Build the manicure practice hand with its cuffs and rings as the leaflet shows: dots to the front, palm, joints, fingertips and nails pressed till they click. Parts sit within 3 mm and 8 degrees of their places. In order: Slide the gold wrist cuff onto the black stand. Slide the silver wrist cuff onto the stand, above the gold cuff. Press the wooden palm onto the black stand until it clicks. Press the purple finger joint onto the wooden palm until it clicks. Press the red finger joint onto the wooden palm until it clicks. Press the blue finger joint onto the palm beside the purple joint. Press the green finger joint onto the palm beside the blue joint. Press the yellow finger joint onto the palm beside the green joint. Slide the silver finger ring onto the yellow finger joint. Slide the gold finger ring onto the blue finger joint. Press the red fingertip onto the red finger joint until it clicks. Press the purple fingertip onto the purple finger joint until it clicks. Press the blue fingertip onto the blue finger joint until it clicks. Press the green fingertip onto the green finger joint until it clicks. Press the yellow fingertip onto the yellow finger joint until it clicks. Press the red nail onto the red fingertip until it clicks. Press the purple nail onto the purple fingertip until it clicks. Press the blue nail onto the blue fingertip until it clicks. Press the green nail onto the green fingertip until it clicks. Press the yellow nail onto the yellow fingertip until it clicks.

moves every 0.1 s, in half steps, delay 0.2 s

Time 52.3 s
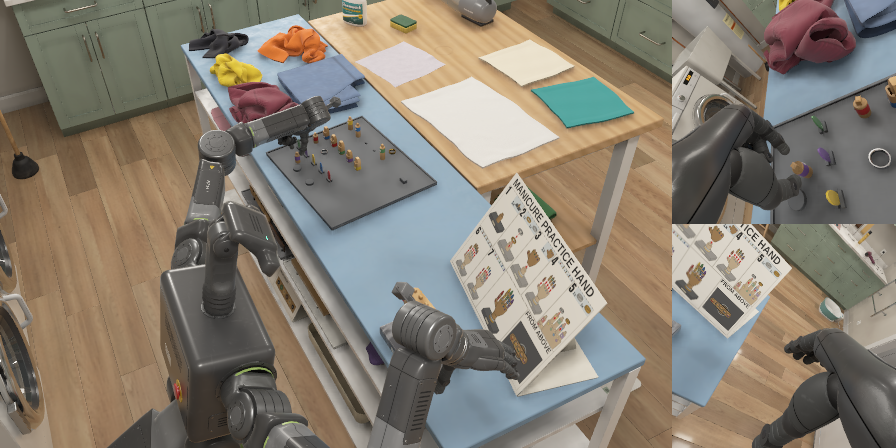C543 R543745414500600500592500540096t515488623i521606624m504606625r487607622l472604602e497756360 L452812667496600505571506430015t515474624i516433626m506456575r490460566l479461560e407765603

L499508498i500506500
Lt500496500i500506500
L499498498t500497500i500506500
Lt500497501i501506500
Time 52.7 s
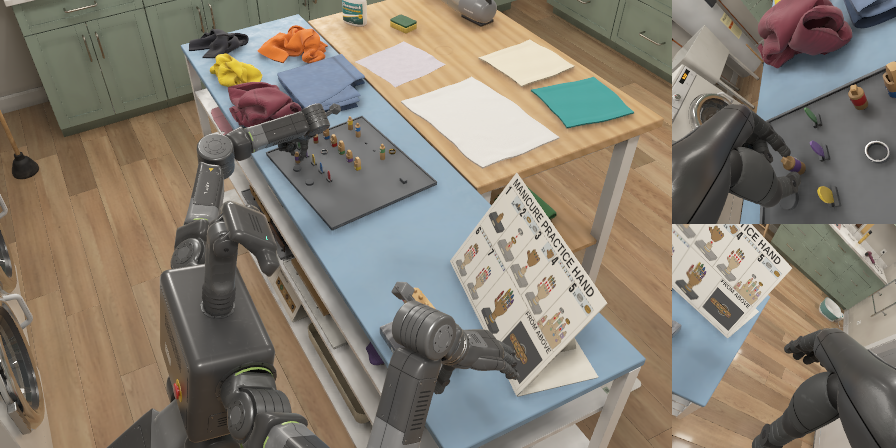C543 R543745414500600500592500540096t515488623i521606624m504606625r487607622l472604602e497756360 L452816667496600505571506430008t515470624i515438626m506456574r490460566l479461560e406767603

L499494498t500499500i500503499
L499478496t500495498i501507497m500500498r500500498l500500498
L503460490t501490496i502510496m500500497r500500497l500500497
L511444471500506500500t502488496i502510496m500500497r500500497l501500497
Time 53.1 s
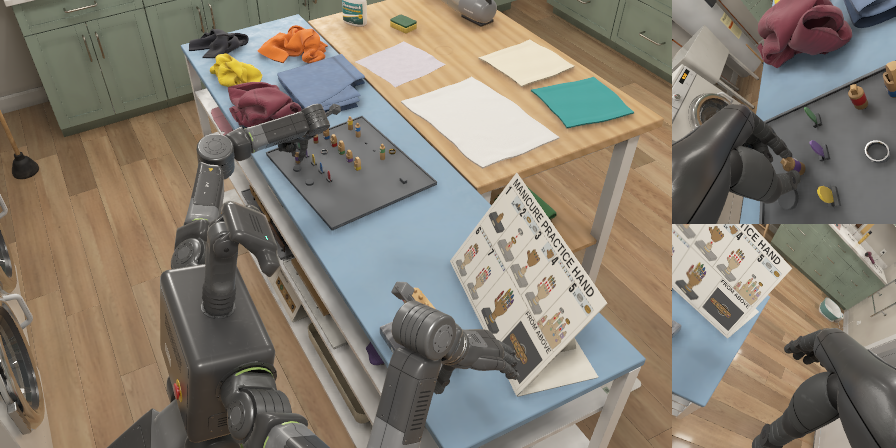C543 R543745414500600500592500540096t515488623i521606624m504606625r487607622l472604602e497756360 L452815667496600505571506430006t515470625i516441626m506456574r490460566l479461560e406767603

L521440451500512500500i502510497m500500497r500500497l501499497
L522450443500526500500t501489497m500500497r500500497
L520466444500540500500m500500497r500500497l500500498
L523476442498548501500i501511496m500500497r500500497l500500498e455498497
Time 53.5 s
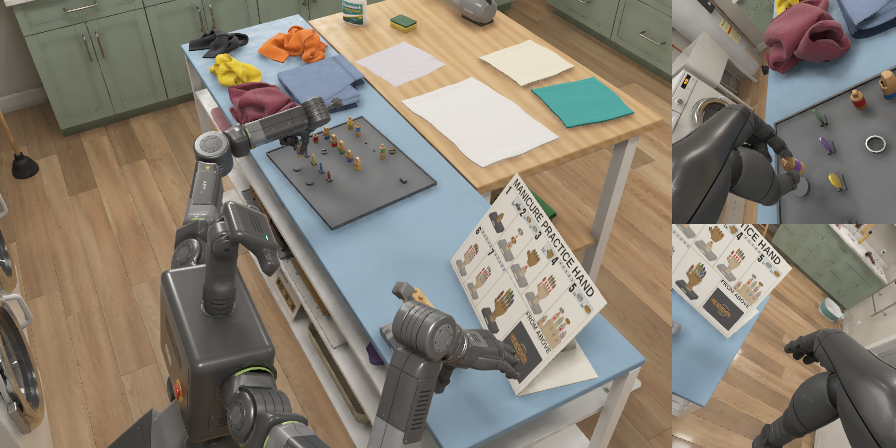C543 R543745414500600500592500540096t515488623i521606624m504606625r487607622l472604602e497756360 L456804660496600505567506426004t515468624i516442625m506456570r490460562l479460556e403764603

L527480436497550500500
L529480427499550498500m500500497r500499497l500499498
L531482423500550500500
L535480420500550500500m500500497l500499498
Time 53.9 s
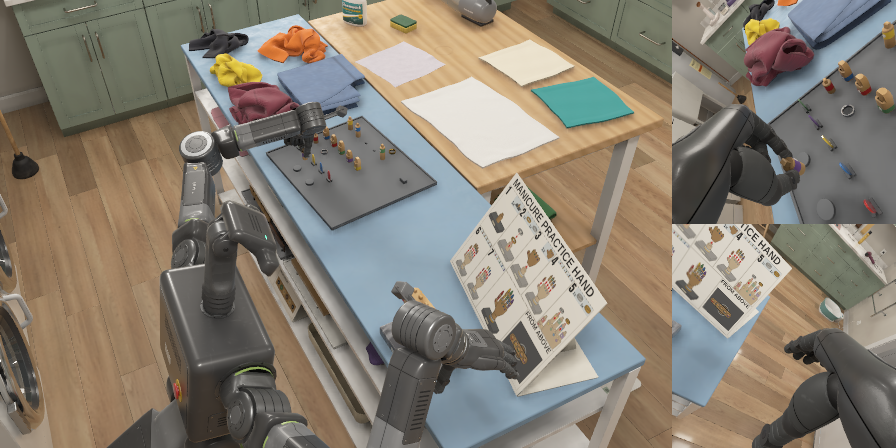C543 R543744414500600500592500540096t515488623i521606624m504606625r487607622l472604602e497755360 L461800648498600506537506407004t515468624i516442625m506456567r491460559l479460553e394765602

L533480419497550500500m500500497r499499499
L532482420497548500500
L532482420500548500500e490494497
L533482419500550500500m500499499r500499499l500499499e492488496
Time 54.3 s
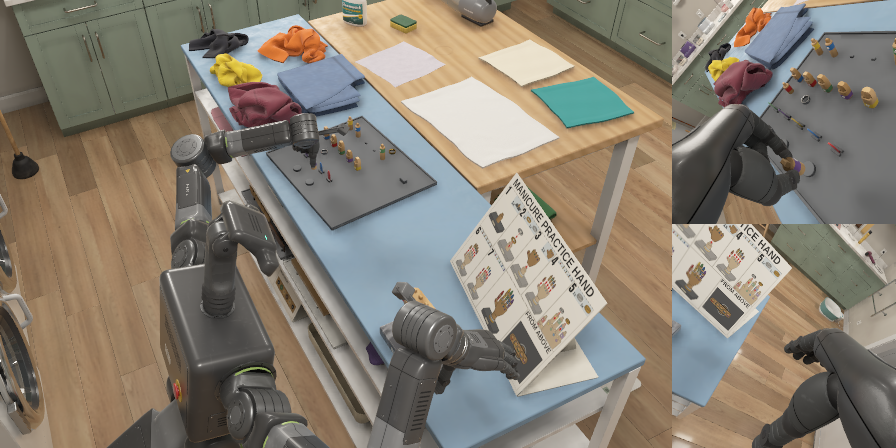C543 R543745414500600500592500540096t515488623i521606624m504606625r487607622l472604602e497755360 L469796631500600506501506400004t515468624i516442625m506456563r490459557l479459551e391766602

L533480419499550498500
L533482419497550500500
L533480419497550500500
L532482420500548500500
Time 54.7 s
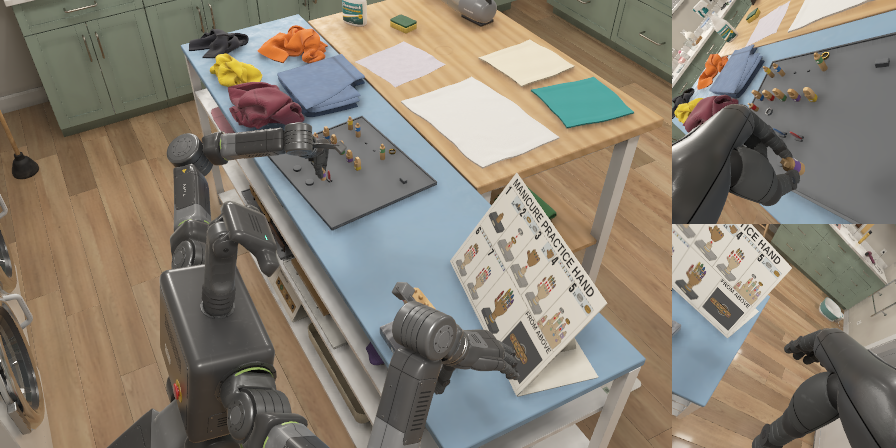C543 R543745414500600500592500540096t515488623i521606624m504606625r487607622l472604602e497756360 L476793614502600506466506406005t515468624i516442625m507455562r490458556l478458551e391764602

L532482420500548500500
L533482422499550498500
L535482420499550498500e515480496
L533482422497550500500e516476495
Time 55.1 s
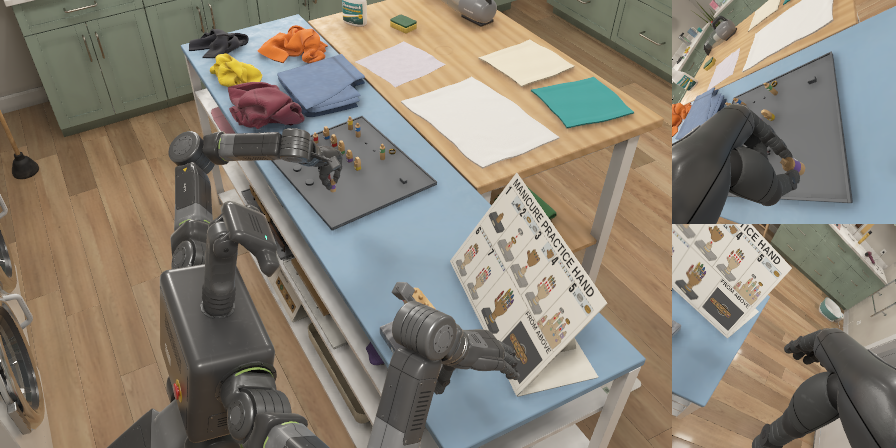C543 R543745414500600500592500540096t515488623i521606624m504606625r487607622l472604602e497756360 L484789597503600505435506424005t515468624i516442625m507455562r490458556l478458550e393762601

L533482419497550500500
L533482419499550498500
L533482422499548498500
L533480422499550498500
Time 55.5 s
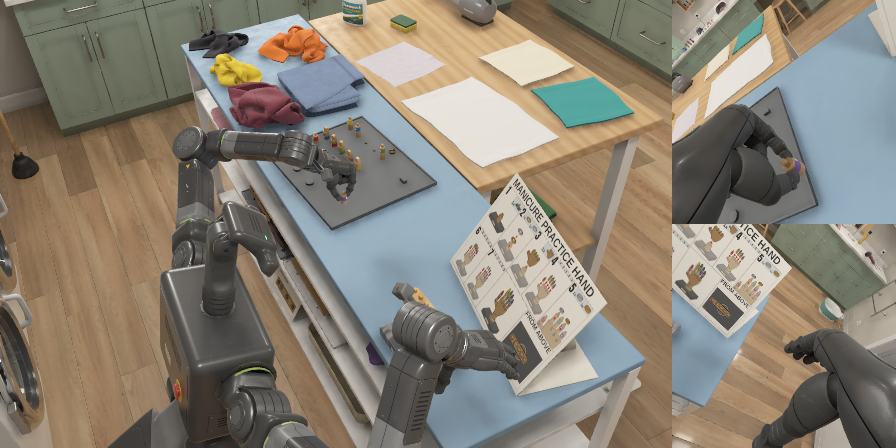C543 R543745414500600500592500540096t515488623i521606624m504606625r487607622l472604602e497756360 L491786580505600503412506453005t515468624i516442625m507455562r490458556l478458550e398757600

L533482422500550500500e537476492
L535482420498550501500e543474490
L535480420497548500500e547478489
L533482422499548498500e550484489
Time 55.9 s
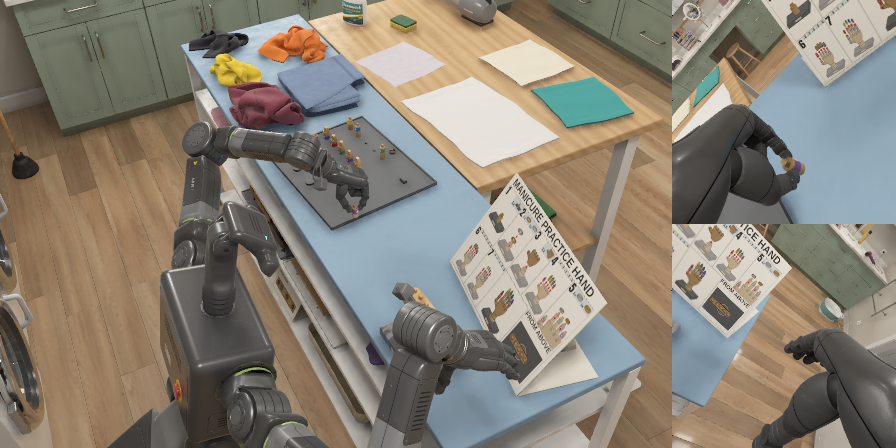C543 R543745414500600500592500540096t515488623i521606624m504606625r487607622l472604602e497756360 L499782563505600501401506487005t515468624i516442625m507455562r490458556l478458550e407752599

L532482420499550498500e555484486
L531482423499548498500
L533482422499550498500
L535482420500550500500
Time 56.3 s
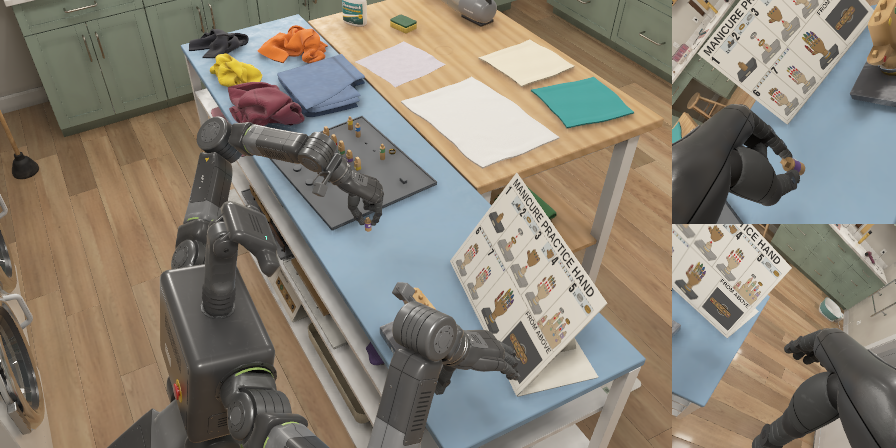C543 R543745414500600500592500540096t515488623i521606624m504606625r487607622l472604602e497756360 L506779546505600499403505523005t515468624i516442625m507455562r490458556l478458550e418748596

L535482420498550501500
L533482422497548500500t502488497i502510497r500499500e574496468
L533482422499548498500e576496461
L533480422499550498500e580502456
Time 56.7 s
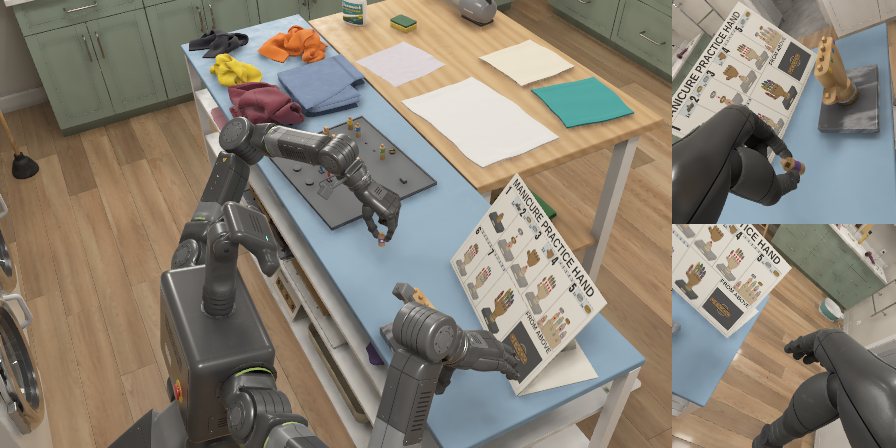C543 R543745413500600500592500540096t515488623i521606624m504606625r487607622l472604602e497756360 L514775529504600497417505556005t515468624i516442625m507455562r490458556l478458550e434747590

L531482423500550500500e584506448
L533484422499550498500e586506438
L533482422499550498500
L531482423499548498500
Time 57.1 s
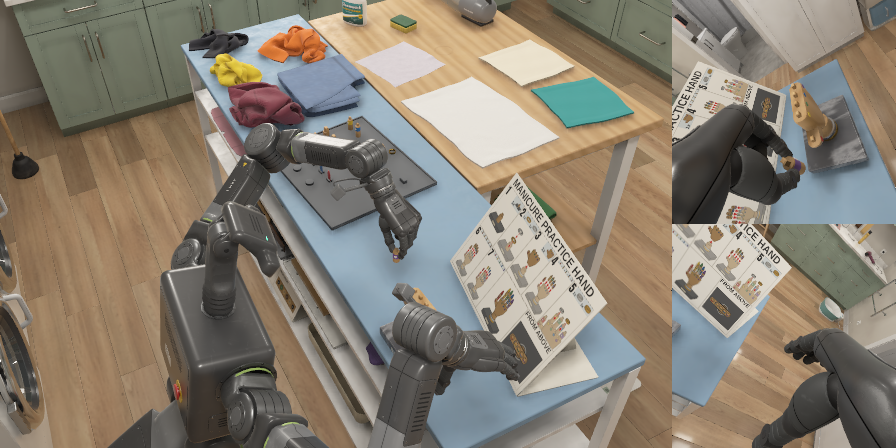C543 R544745413500600500592500540096t515488623i521606624m504606625r487607622l472604602e497756360 L522772512503600496443505582004t516467624i516441626m507455562r490457556l478458550e452748579

L531484426500548500500
L527488434500548500500
L524490439500550500500
L522494443500546500500e554506393
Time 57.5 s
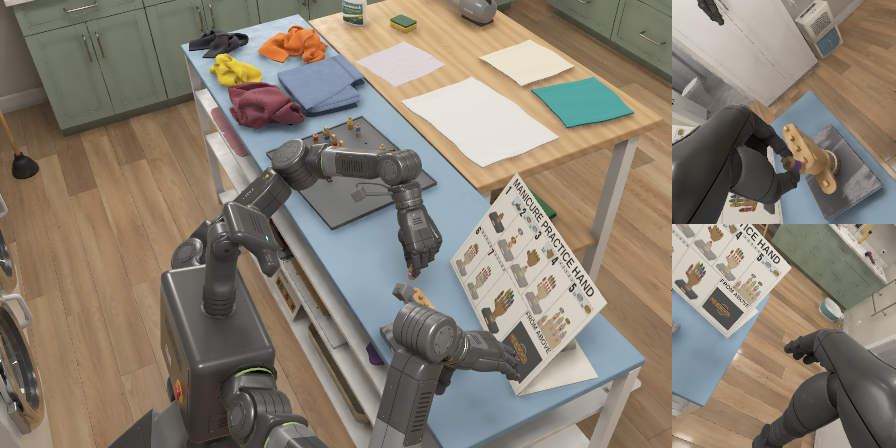C543 R543745413500600500592500540096t515488623i521606624m504606625r487607622l472604602e497755360 L529769496501600495475505597004t516467624i516441626m507455562r490457556l478458550e468750561

L521500449500540500500e543502391
L517512454499526498500e526506419
L513522462
L507516480
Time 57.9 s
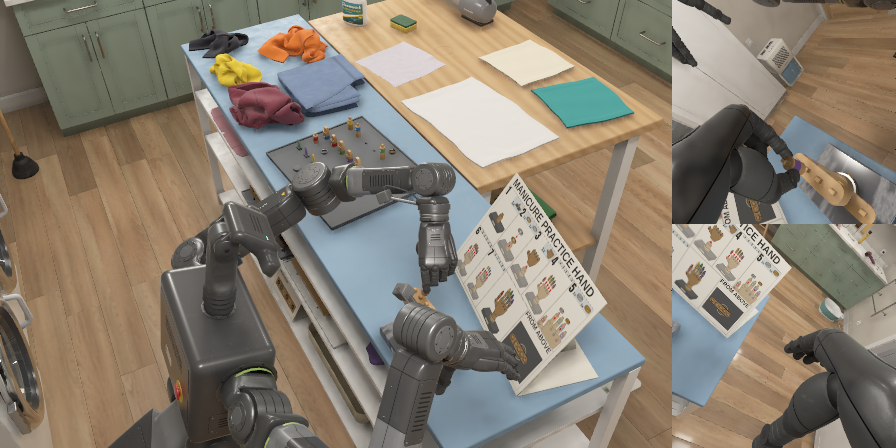C543 R543745413500600500592500540096t515488623i521606624m504606625r487607622l472604602e497755360 L534769484499600494507506600004t516467624i516441626m507455562r490457556l478458550e477751541

hold
hold
hold
hold
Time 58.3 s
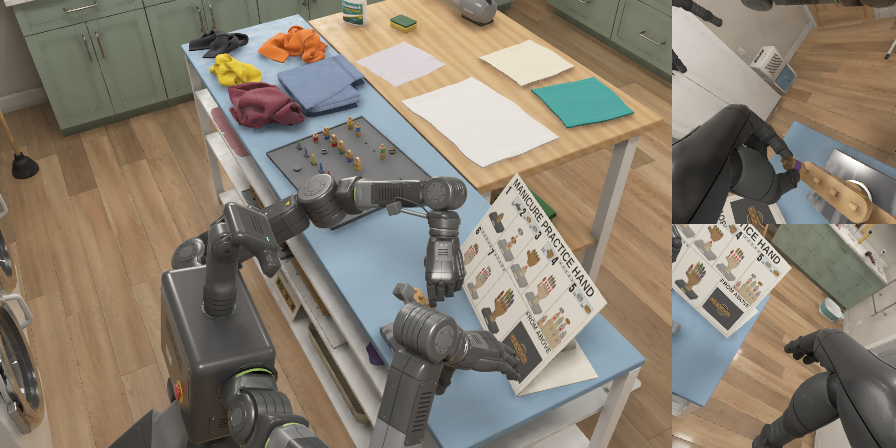C543 R543745414500600500592500540096t515488623i521606624m504606625r487607622l472604602e497755360 L536772480499600494509506599004t516467624i516441626m507455562r490457556l478458550e478752539

hold
L497498502
L495498504
hold
hold
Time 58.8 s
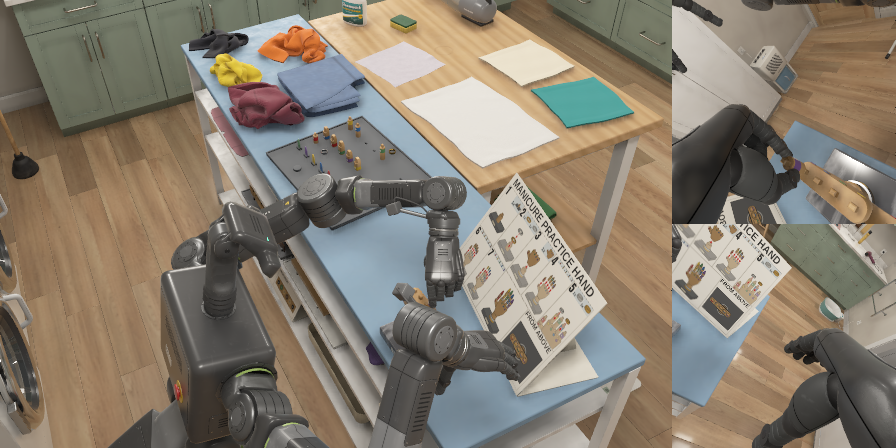C543 R543745413500600500592500540096t515488623i521606624m504606625r487607622l472604602e497755360 L536772480499600494508506599004t516467624i516441626m507455562r490457556l478458550e478752539

L497498502
hold
L498500501
L499502498500502500500
L499504498
L497506500
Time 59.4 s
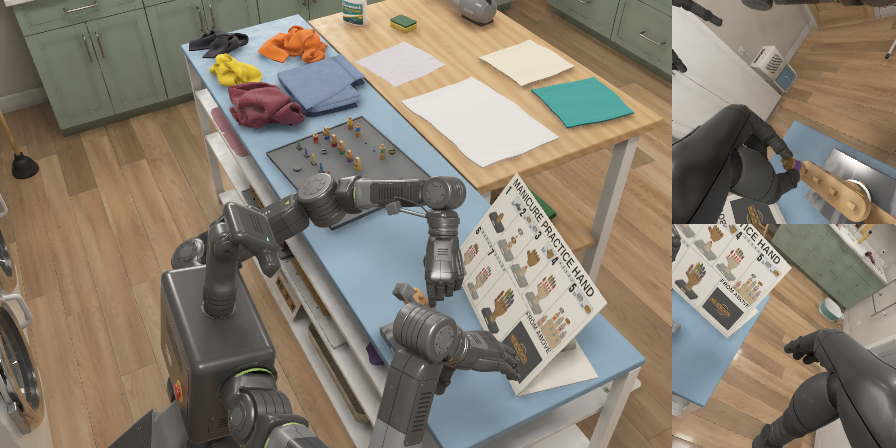C543 R543745413500600500592500540096t515488623i521606624m504606625r487607622l472604602e497755360 L536772480499600494508506599004t516467624i516441626m507455562r490457556l478458550e478753539

L496508501
L496508501
L496506501
L497506502
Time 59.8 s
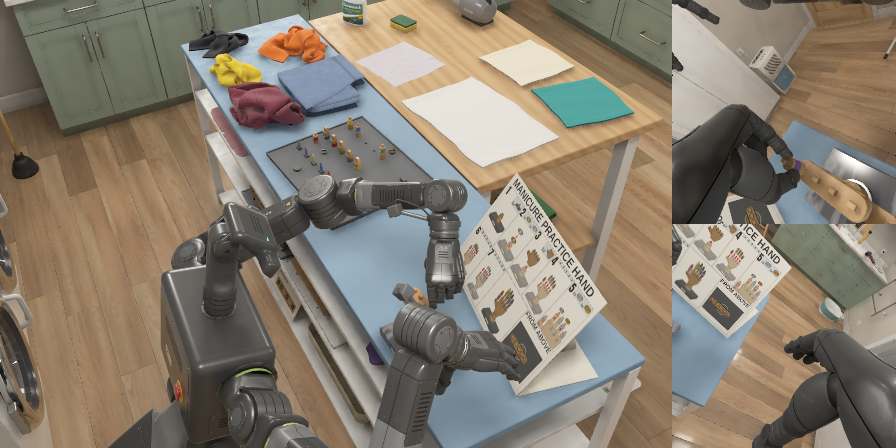C543 R543745413500600500592500540096t515488623i521606624m504606625r487607622l472604602e497755360 L536774480499600494509506599004t516467624i516441626m507455562r490457556l478458550e478754540

hold
hold
L498502501t502490497i501512496
hold
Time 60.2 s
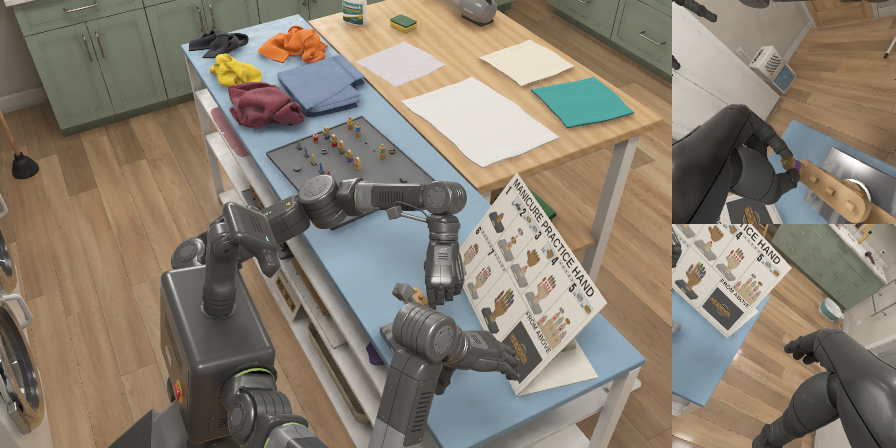C543 R543745413500600500592500540096t515488623i521606624m504606625r487607622l472604602e497755360 L536775480499600494509506599004t516467624i516441626m507455562r490457556l478458550e478754540

hold
L497506502t503480493i504521491m500500502r500500501l500501501
L498512504t504468485i507533482
L499516506t505463480i508538477
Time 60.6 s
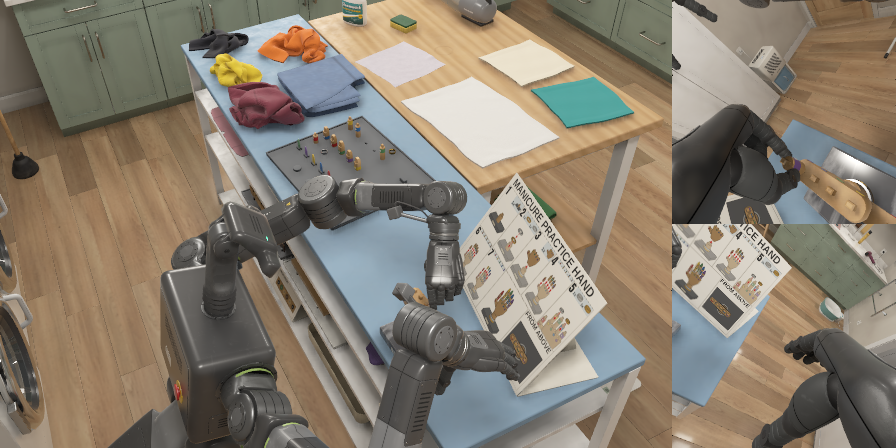C543 R543745413500600500592500540096t515488623i521606624m504606625r487607622l472604602e497755360 L536775480499600494509506599004t516467624i516442626m507455562r490457556l478458550e478754540

L500516507t505463481m500500499
L500518507r499500499
L500518507l501499500
hold
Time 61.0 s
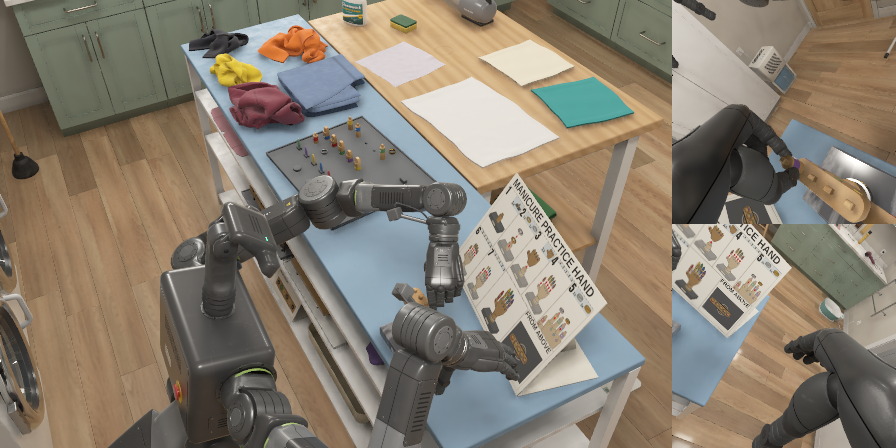C543 R543745413500600500592500540096t515488623i521606624m504606625r487607622l472604602e497755360 L536776480499600494509506599002t516465623i516441625m507455563r490457557l478459551e479755541

L499512506
hold
hold
L498506504
L497502502t503473488i506531484
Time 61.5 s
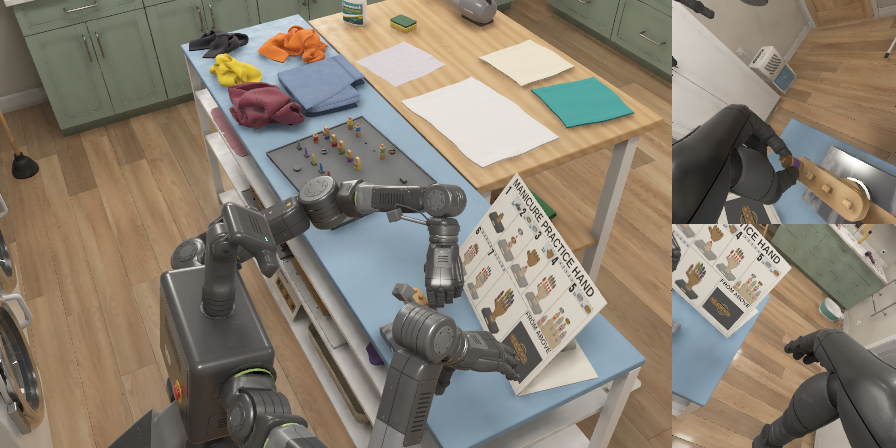C543 R543745413500600500592500540096t515488623i521606624m504606625r487607622l472604602e497755360 L536777480499600493509507599002t516465623i516441626m507455563r489457556l478458551e479756541

L497500502t501490497i502511496
L497500502t500501500i500499500
Li500499500
Lt500502500i500499500
Lt500502500i499499500
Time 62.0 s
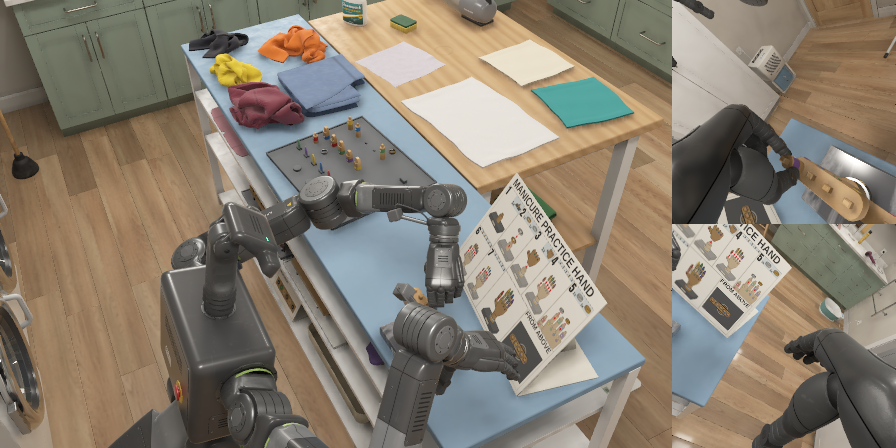C543 R544745414500600500592500540096t515488623i521606624m504606625r487607622l472604602e497755360 L536777480499600494509506599004t516466623i516439626m507455563r489457556l478458551e479756541

L496496501t500506500i499495499m500500502r500501501l500501501
L496482501t499506501i499494499r500500503l500500503
L496468501t499504501i500496500m500501507r500502506l500501504
L497452500i500499500m500503506r500501503
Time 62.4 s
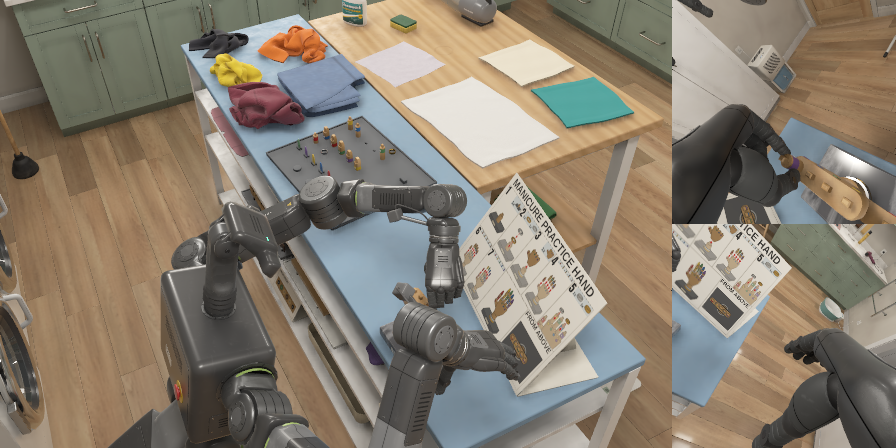C543 R543745413500600500592500540096t515488623i521606624m504606625r487607622l472604602e497755360 L536777480499600494509506599010t516471623i515435625m507455564r490458557l478459552e479755541

L497444500i500501500m500501506r500500502l501503504
L496442501m500500505r500500502l501502503
L496450501l501501503
L497470502r500500502
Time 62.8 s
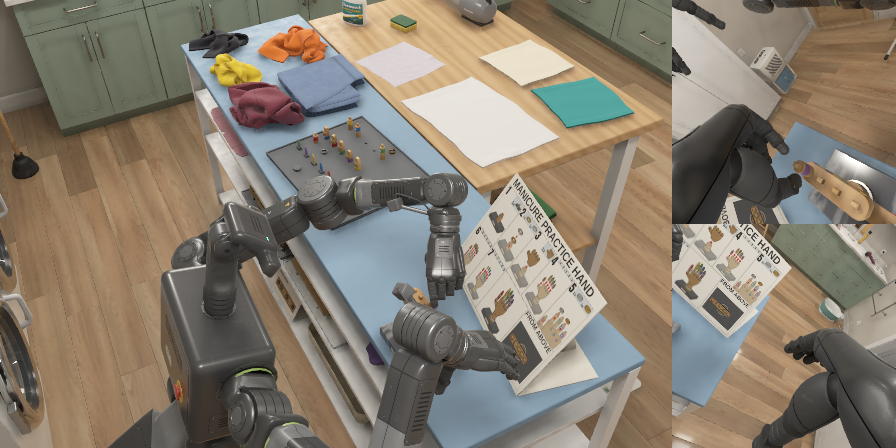C543 R543745413500600500592500540096t515488623i521606624m504606625r487607622l472604602e497755360 L536767480499600494509506599013t515473624i515432625m507457571r490458562l478461557e478750533

Lr500500502
Ll500500501
hold
L496498501r500501501
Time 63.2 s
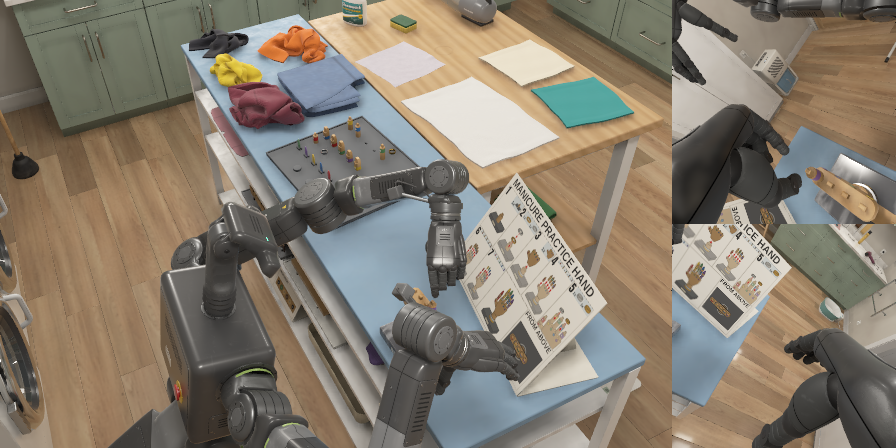C543 R543745413500600500592500540096t515488623i521606624m504606625r487607622l472604602e497755360 L536761480499600494509506599013t515473624i515433625m507457574r490459564l479461559e477748529

hold
B503504496
B510513486
B520526472
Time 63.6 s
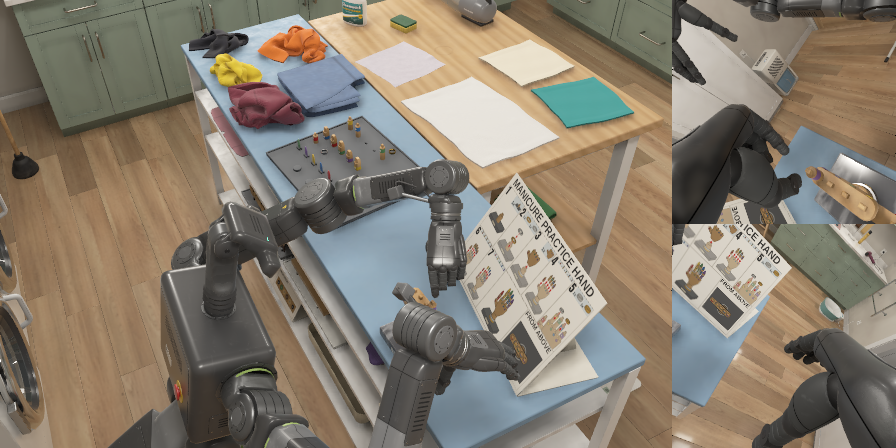C543 R543745413500600500592500540096t515488623i521606624m504606625r487607622l472604602e496755361 L536761480499600494510506599013t515473624i515433625m507457574r490460566l478461560e478748530

B528536461
B532540456
B531538458
R498500494502500499500 B524530466
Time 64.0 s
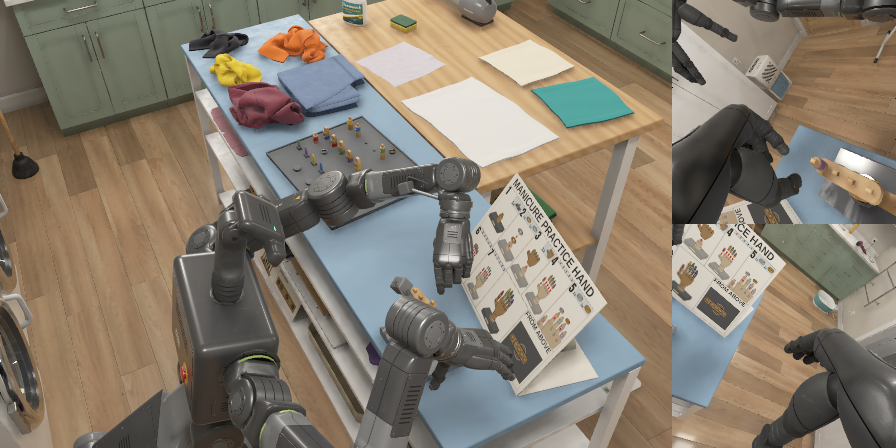C543 R542744417500600500595500530096t515488623i521606624m504606625r487607622l472604602e490755369 L542761484498600494520506598013t515473624i515433625m507457574r490460566l478461560e489748539

R495500486 B515519478
hold
hold
hold
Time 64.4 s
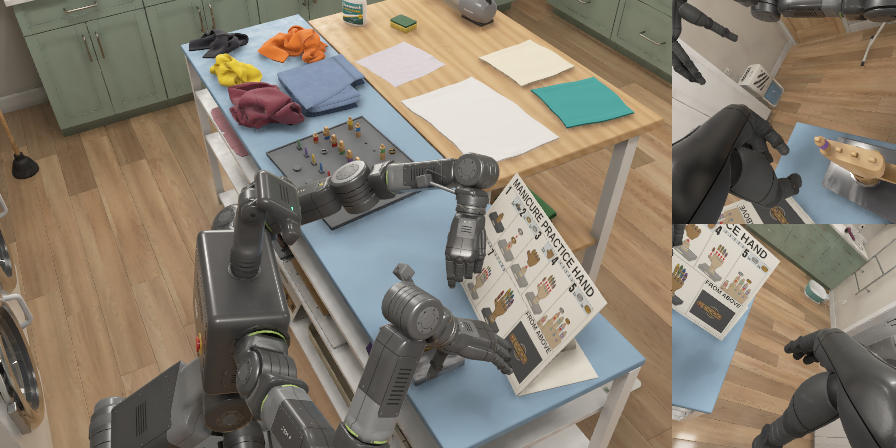C543 R542745419500600500597500523096t515488623i521606624m504606625r487607622l472604602e486756374 L546762486498600494527506596013t515473624i515433625m507457574r490460566l478461560e497747544

hold
hold
hold
hold
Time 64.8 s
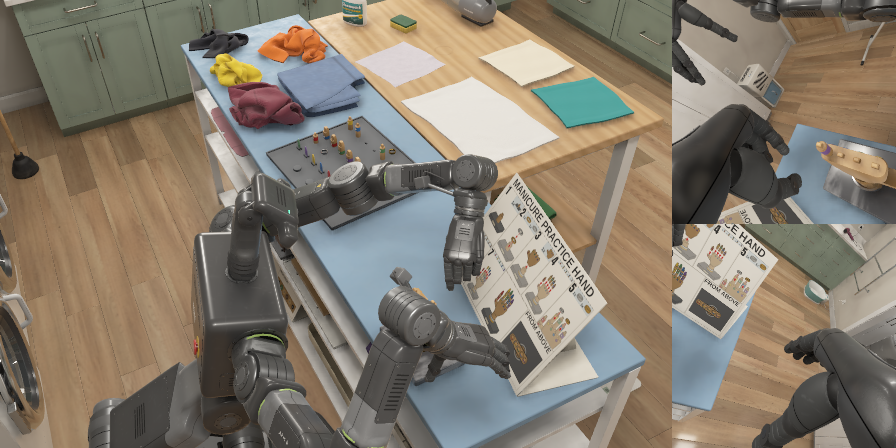C543 R541745418500600500597500524096t515488623i521606624m504606625r487607622l472604602e486756374 L546762485498600495526506596013t515473624i515433625m507457574r490460566l478461560e496748544

hold
L488484517t500498500i500502500
L484474538500498500500t500496499i501504499e494482538
L478480557500490500500t501483495i503517495m500500498r500500498l501499498
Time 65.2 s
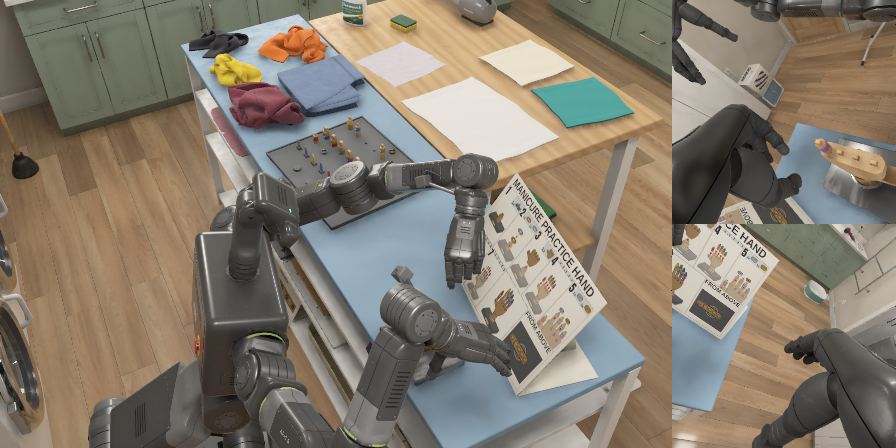C543 R541745418500600500597500524096t515488623i521606624m504606625r487607622l472604602e486756374 L545761486498600495527506596013t515473624i515433625m507457574r490460566l478461560e496747545

L474492565500480500500t500498500i500502500m499500500r500500501l501500500
R498498504 L469504577500474500500t501489497i501511497m499500499r500500499l500500499
L461508591497470500500t499507502i498493502m500500502r500500501l500500501
L459514600497468500500t500497499i500504499m500499500r500500499l500500499
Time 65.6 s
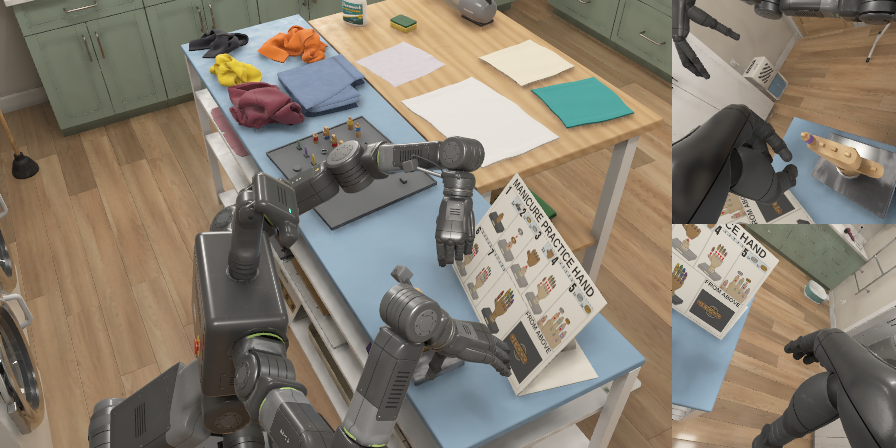C543 R541745419500600500597500524096t515488623i521606624m504606625r487607622l472604602e486756374 L541759499499600495514505599000t516464622i516443624m506457573r490460565l479461559e494746567

L457518604500470500500t499508502i499492502m500500501r500500501l500500501e447516624
L457520601500472500500e439514610
L457518601500472500500m500500501
L458518603500472500500t500502501
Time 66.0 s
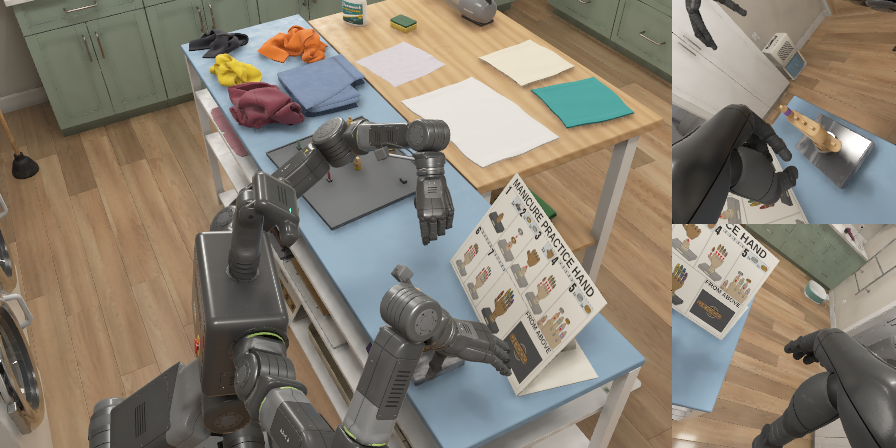C543 R541745419500600500597500524096t515488623i521606624m504606625r487607622l472604602e486756374 L532763521501600494492506599005t515468623i516439625m506457574r490460566l478461559e483750595

L458518603501472502500
L458520603500472503500e419522575
L459520605500470500500e413524570
L458518603500472500500e412526560
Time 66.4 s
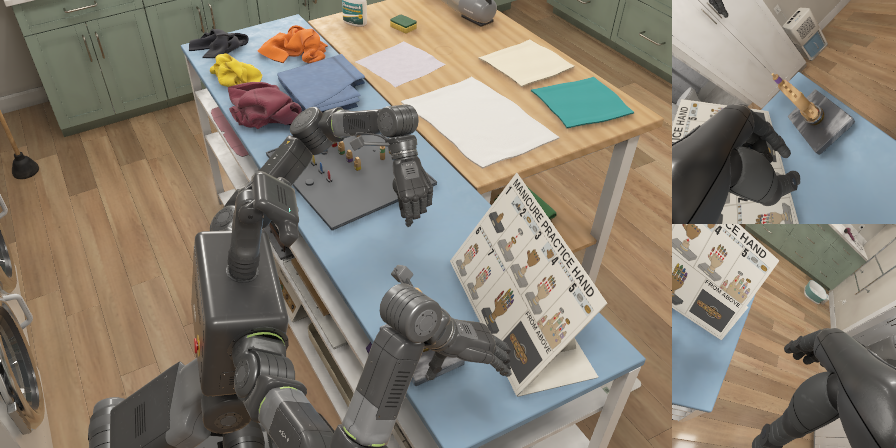C543 R542745418500600500597500524096t515488623i521606624m504606625r487607622l472604602e486756374 L524767542502600494471506595008t515470624i516437625m506456575r490460566l478461560e466755614

L458520603500472500500
L460518602500472500500
L459518605501470502500
L458518603501472502500
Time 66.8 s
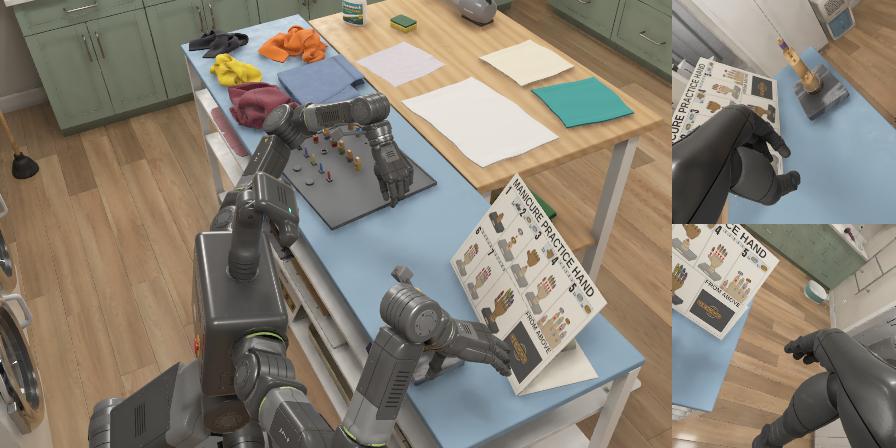C543 R541745419500600500597500524096t515488623i521606624m504606625r487607622l472604602e486756374 L517771561503600494454507588008t515470624i516437625m506456575r490460566l478461560e452760623

L458520603500472500500e413534524
L458520603500470500500e415530518
L460518602502470499500
L460518602501472502500
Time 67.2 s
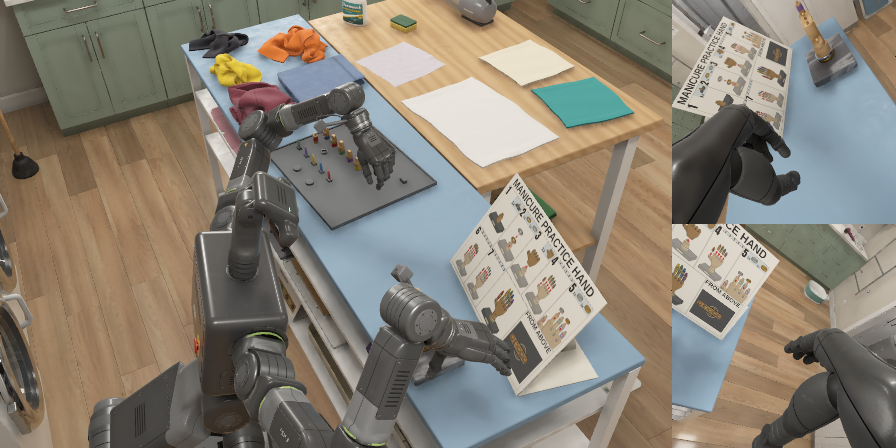C543 R541745419500600500597500524096t515488623i521606624m504606625r487607622l472604602e486756374 L507776586505600495434507575008t515470624i516437625m506456575r490460566l478461560e429769631

L460520602501472502500
L460520602500470500500
L458520603502470499500
L460518602502472499500
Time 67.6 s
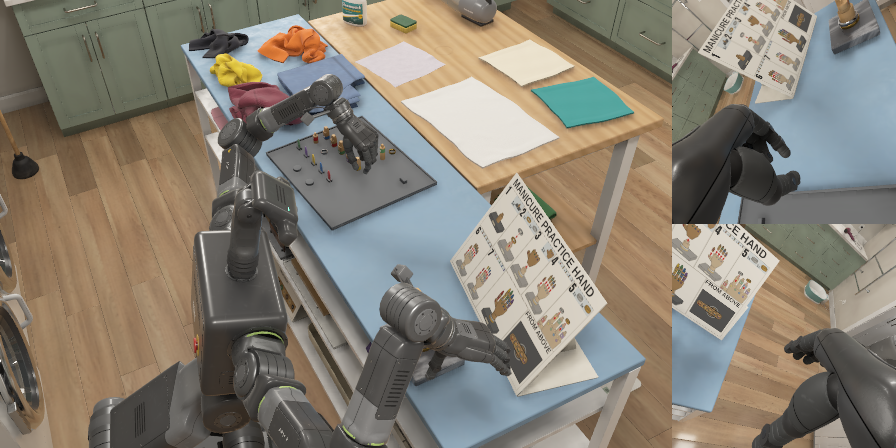C543 R541745419500600500597500524096t515488623i521606624m504606625r487607622l472604602e486756374 L499781607505600496419507559008t515470624i516437625m506456575r490460566l478461560e415776631

L459518600501472502500
L460518602501472502500
L461518601500472500500
L460520602502470499500e471518495
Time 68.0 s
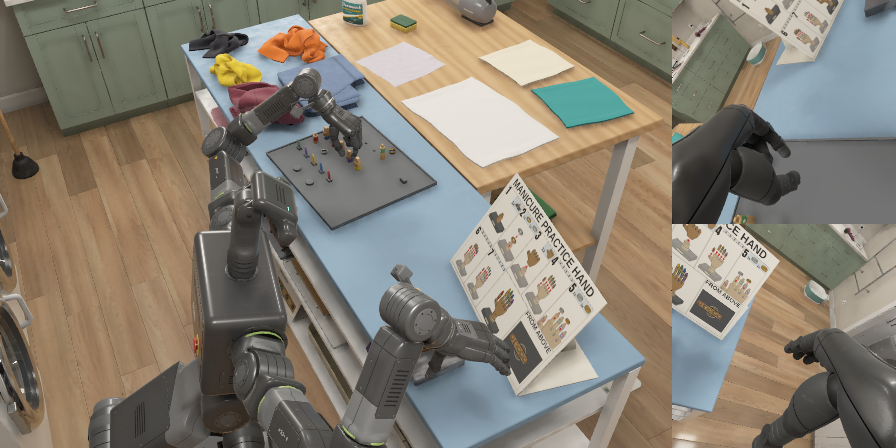C543 R541745419500600500597500524096t515488623i521606624m504606625r487607622l472604602e486756374 L490785629506600497409507541008t515470624i516437625m506456575r490460566l478461560e404781630

L460520599503470500500e476516496
L460518602501470502500e482512496
L463516599500472500500e488504497
L460520602502472499500e492504499
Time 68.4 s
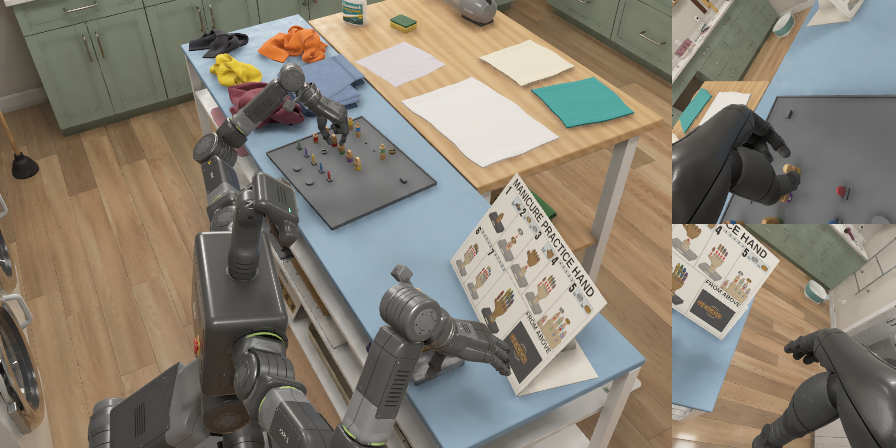C543 R541744419500600500597500524096t515488623i521606624m504606625r487607622l472604602e486756374 L482790651506600498402507520008t515470624i516437625m506456575r490460566l478461560e399784629

L460520602503470500500e496502501
L462520598503468500500e501500502
L463522597502468499500e502498503
L465532592500470500500e507498502
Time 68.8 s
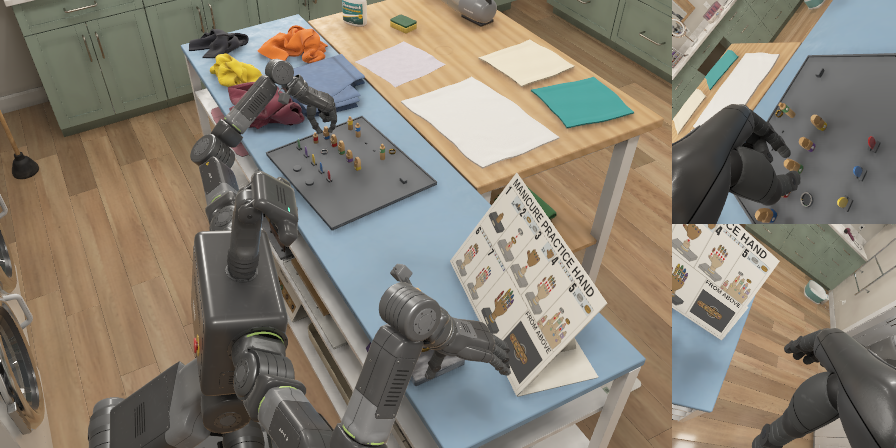C543 R541744419500600500597500524096t515488623i521606624m504606625r487607622l472604602e486756374 L473794673507600500400507498008t515470624i516437625m506456575r490460566l478461560e398784628

L469540584501474502500
L476546567503480500500
L485550542
L492540519
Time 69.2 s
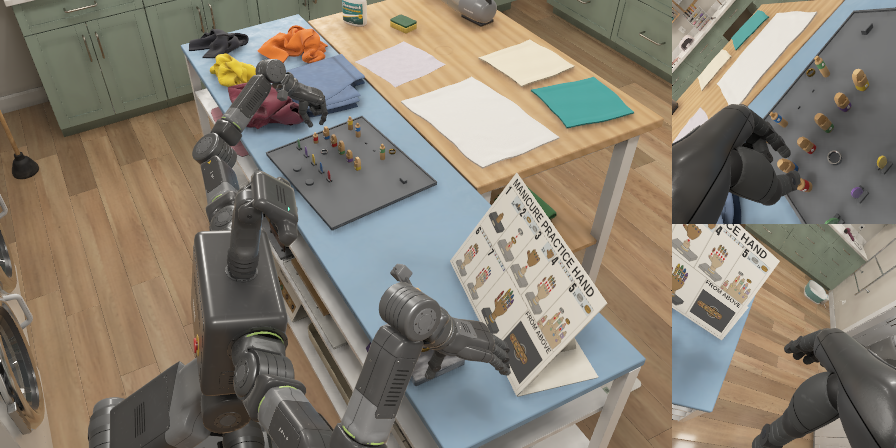C543 R541745419500600500597500524096t515488623i521606624m504606625r487607622l472604602e486756374 L467802689506600500402506481008t515470624i516437625m506456575r490460566l478461560e399784629

L496518505
hold
hold
hold
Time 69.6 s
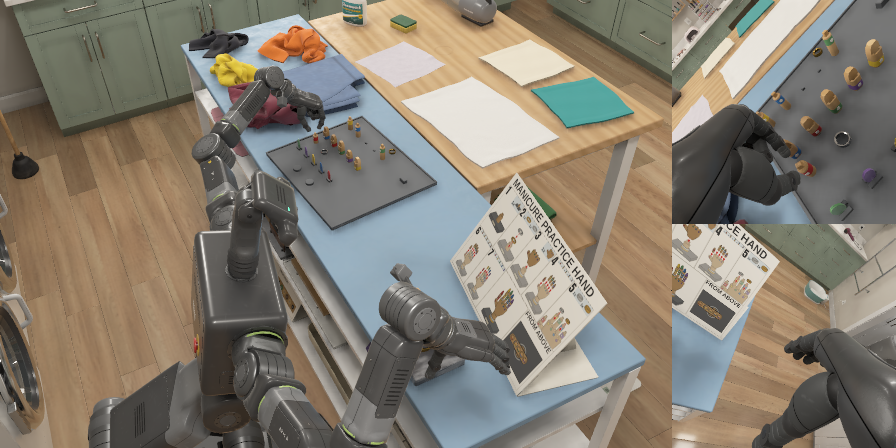C543 R541744419500600500597500524096t515488623i521606624m504606625r487607622l472604602e486756374 L465809693507600502403507479008t515470624i516437625m506456575r490460566l478461560e399784628

hold
hold
L504496495
hold
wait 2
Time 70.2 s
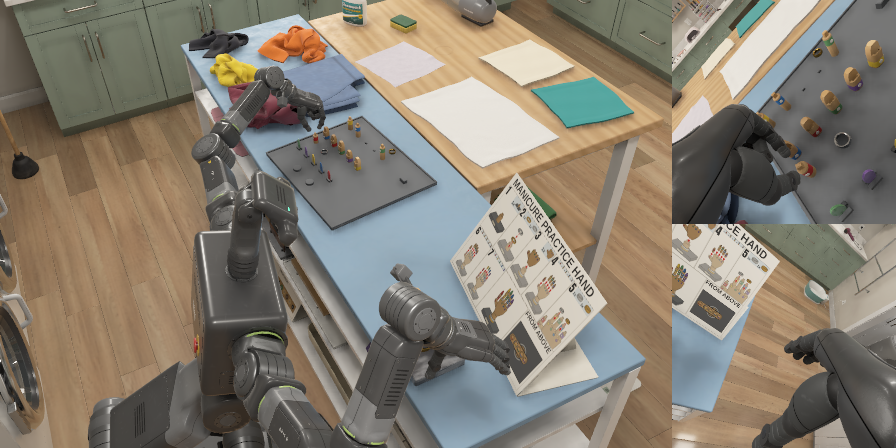C543 R541744419500600500597500524096t515488623i521606624m504606625r487607622l472604602e486756374 L466808693507600502403507479008t515470624i516437625m506456575r490460566l478461560e399784628

L500514497
L502528496t500496500i500501501
L500524497t500494500i500503501
L500510497i500504500
